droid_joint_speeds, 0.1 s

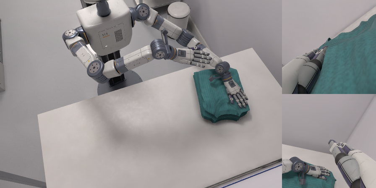R joints 100 -5 -69 67 86 -56 23, 544 263 383, -2 39 -92, 55 77 31, 30, tips 55 104 74, 27 144 97, 5 154 102, -18 145 97, -40 123 85. L joints 45 43 -26 48 73 -30 -28, 744 522 14, 41 -1 -91, -91 1 -41, 29, tips 55 -104 75, 26 -144 97, 4 -153 102, -18 -145 97, -40 -123 85. Torso joints 638. Base. Camera 1057 -245 1333, -43 18 -89, 46 89 -4

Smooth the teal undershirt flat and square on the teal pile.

[0.00, 0.00, 0.00, 0.00, 0.00, 0.00, 0.00, 0.70, 0.000, 0.000, 0.000, 0.000, 0.000, 0.000, 0.000, 0.000, 0.000, 0.000, 0.000, 0.000, 0.000, 0.000, 0.000, -0.02, 0.01, 0.00, 0.03, -0.02, 0.01, 0.04, 0.69, 0.000, 0.000, 0.000, 0.000, 0.000, 0.000, 0.000, 0.000, 0.000, 0.000, 0.000, 0.000, 0.000, 0.000, 0.000, 0.000, 0.000, 0.000, 0.00]
